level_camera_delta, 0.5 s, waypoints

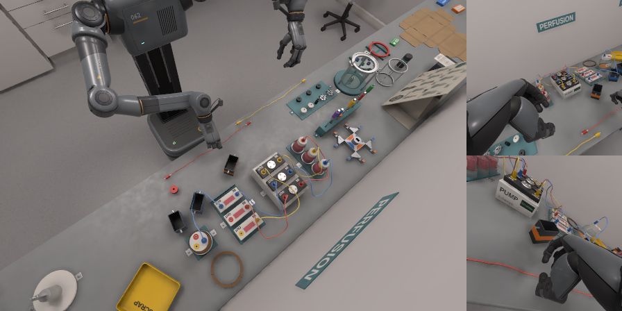R -37 949 474, 0 100 -1, 38 -1 -93, 9, tips 18 28 108, 26 64 109, 6 44 75, -13 40 67. L 244 660 713, -31 93 -21, -56 0 83, 32, tips 17 -22 123, 26 -71 124, 6 -71 124, -13 -40 67. Base. Camera 1780, 5 92 40, 100 -6 0

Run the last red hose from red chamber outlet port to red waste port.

R501510499500500500499t500500500i500500500m500500501r500500500 L500500500500500500501t500501500i500499500m500500500r500500500 B500500500
